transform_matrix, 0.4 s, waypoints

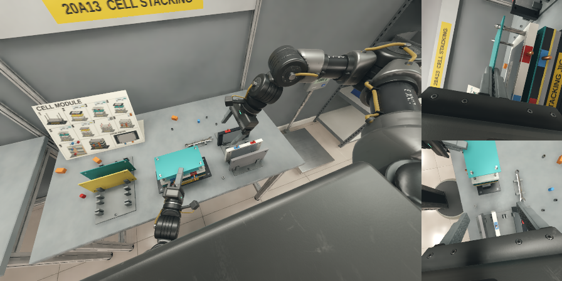R 453 -231 1134, 13 42 -90, 99 -2 13, 94. L 417 -5 1008, 90 -44 0, 0 0 -100, 2. Base. Camera 118 -26 1602, 55 -21 -81, -35 -94 0
right matrix: -0.036 0.991 0.126 0.453 0.909 -0.020 0.417 -0.231 0.416 0.129 -0.900 1.134; gripper: 0.094
left matrix: -0.444 -0.001 0.896 0.417 -0.896 -0.004 -0.444 -0.005 0.004 -1.000 0.001 1.008; gripper: 0.002
base: 0.000 0.000 0.000

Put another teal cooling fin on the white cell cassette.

right matrix: -0.008 0.998 0.064 0.514 0.909 -0.019 0.416 -0.275 0.417 0.061 -0.907 1.092; gripper: 0.037
left matrix: -0.436 -0.050 0.899 0.416 -0.900 0.005 -0.436 -0.006 0.018 -0.999 -0.047 0.972; gripper: 0.000
